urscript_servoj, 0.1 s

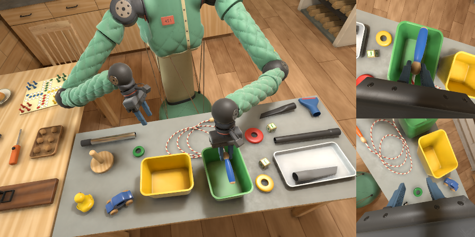R joints 34 54 -25 135 -117 99 -13, 628 -282 254, 39 18 -90, 86 -41 29, 55. L joints 59 18 -55 94 -136 99 49, 872 -24 186, 35 -6 -93, -12 -99 2, 23. Torso joints 664. Camera 1161 -207 915, -59 6 -81, 27 96 -12
servoj([0.6021, 0.9440, -0.4280, 2.3488, -2.0404, 1.7249, -0.2288]) # right
rq_move(127) # right
servoj([1.0383, 0.3167, -0.9616, 1.6439, -2.3814, 1.7255, 0.8570]) # left
rq_move(201) # left
set_torso([0.664])

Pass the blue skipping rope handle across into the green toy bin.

servoj([1.0289, 0.3156, -0.9667, 1.6370, -2.3799, 1.7210, 0.8566]) # left
rq_move(255) # left
